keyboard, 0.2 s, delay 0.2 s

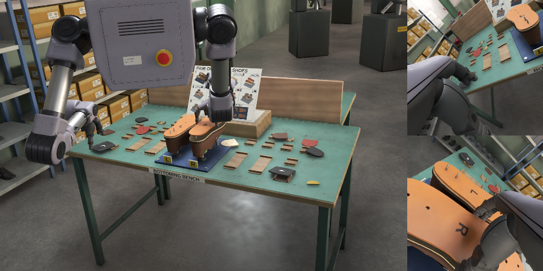R -30 681 1712, 2 100 6, -87 -1 49, 87, tips 15 -3 124, 25 97 126, 5 100 126, -12 43 55, -28 40 51. L -489 617 1453, -1 99 16, -13 16 -98, 96, tips 15 10 124, 25 -100 126, 5 -104 126, -11 -40 66, -27 -37 59. Base. Camera 837, -3 40 92, 100 7 0

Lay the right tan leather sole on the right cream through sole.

R> a2 r1 w1 x15
